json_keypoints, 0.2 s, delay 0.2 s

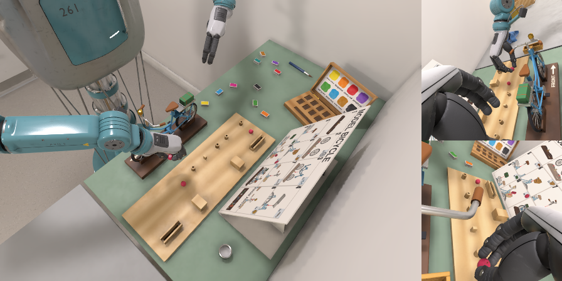R 488 -70 100, -9 7 -99, 63 78 -1, 9, tips 15 34 124, 24 58 125, 7 59 125. L 371 219 232, -4 -23 -97, -62 77 -15, 46, tips 15 -17 124, 24 -77 125, 7 -77 126. Base. Camera 797 -277 735, -34 43 -84, 74 67 5
{"right": {"points": [499.1, -77.7, 219.0, 479.4, -81.2, 99.8, 497.6, -58.7, 99.7], "thumb": [15.5, 34.5, 123.8], "index": [24.0, 58.0, 125.0], "middle": [6.7, 58.8, 125.3]}, "left": {"points": [376.0, 246.4, 348.8, 350.8, 244.4, 227.0, 391.4, 193.8, 237.1], "thumb": [15.0, -16.6, 124.1], "index": [24.1, -77.1, 125.1], "middle": [6.7, -77.3, 125.5]}, "base": [0.0, 0.0, 0.000]}

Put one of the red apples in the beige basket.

{"right": {"points": [483.1, -86.1, 253.1, 467.3, -80.6, 133.9, 484.1, -69.9, 133.8], "thumb": [15.4, 40.0, 122.2], "index": [23.5, 55.6, 124.2], "middle": [6.5, 55.3, 124.0]}, "left": {"points": [375.9, 246.3, 349.1, 350.6, 244.5, 227.3, 391.5, 193.6, 237.4], "thumb": [14.6, -16.2, 124.1], "index": [23.9, -77.8, 125.2], "middle": [6.7, -77.4, 125.6]}, "base": [-0.2, 0.0, 0.000]}
